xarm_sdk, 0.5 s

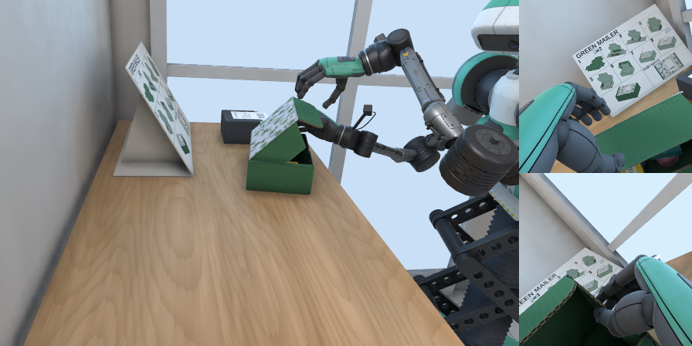R 625 -83 118, 89 45 4, 42 -86 28, 0, tips 15 38 124, 20 54 126, 4 52 126, -13 58 121, -28 49 109. L 581 50 217, 38 -18 -91, -93 -6 -37, 54, tips 15 -12 124, 22 -81 125, 4 -81 125, -13 -82 121, -28 -84 109. Base. Camera 651 1065 454, 4 -91 -41, -99 -8 8
right.set_servo_cartesian([624.8, -82.7, 118.4, 81.3, -73.7, 124.9])
right.set_gripper_position(3)
right.move_thumb(15.3, 37.7, 123.9)
right.move_index(20.5, 53.9, 126.2)
right.move_middle(3.6, 52.2, 125.8)
right.move_ring(-12.6, 58.2, 120.7)
right.move_little(-28.0, 49.0, 109.3)
left.set_servo_cartesian([580.8, 50.2, 217.0, -157.8, -10.9, -90.4])
left.set_gripper_position(480)
left.move_thumb(15.0, -12.1, 124.2)
left.move_index(21.5, -81.2, 125.4)
left.move_middle(4.2, -81.4, 125.2)
left.move_ring(-12.8, -81.6, 121.4)
left.move_little(-27.8, -83.8, 108.8)
base.move(0.0, 0.0, 0.0)

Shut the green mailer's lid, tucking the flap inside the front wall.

right.set_servo_cartesian([626.5, -81.9, 115.1, 83.4, -73.5, 123.2])
right.set_gripper_position(0)
right.move_thumb(11.9, 50.1, 119.5)
right.move_index(19.6, 38.2, 119.5)
right.move_middle(3.7, 51.9, 125.7)
right.move_ring(-12.5, 58.1, 120.7)
left.set_servo_cartesian([602.6, 27.0, 213.7, -169.7, 0.0, -95.9])
left.set_gripper_position(481)
left.move_thumb(14.8, -11.7, 124.5)
left.move_middle(4.2, -81.3, 125.2)
left.move_little(-27.8, -83.0, 109.2)
base.move(-0.1, 0.0, 0.0)
